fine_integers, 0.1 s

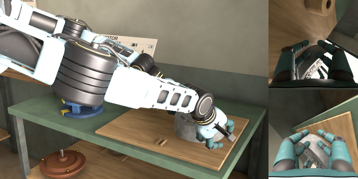R 689 -188 73, 60 38 -71, -74 -7 -67, 20, tips 18 -18 131, 19 18 131, -19 19 131, -19 -17 131. L 682 24 72, 62 -34 -70, 74 -3 67, 20, tips 19 18 131, 19 -18 131, -19 -19 131, -19 17 131. Base. Camera 248 -850 472, 26 91 -32, 96 -27 -1
68901,-18779,7294,-18516,14907,-3168,2012,1840,-1825,13124,1857,1807,13095,-1857,1905,13106,-1857,-1688,13088,68196,2371,7198,18146,15413,3549,2011,1857,1813,13112,1857,-1817,13106,-1857,-1856,13084,-1857,1750,13063,0,0,0

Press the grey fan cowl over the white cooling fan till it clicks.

67558,-17287,12205,-18458,14868,-3063,2008,1840,-1802,13078,1857,1868,13107,-1857,1911,13132,-1857,-1765,13112,66718,2657,12185,18075,15358,3422,1963,1857,1819,13149,1857,-1768,13128,-1857,-1768,13128,-1857,1871,13104,-5,-2,-5
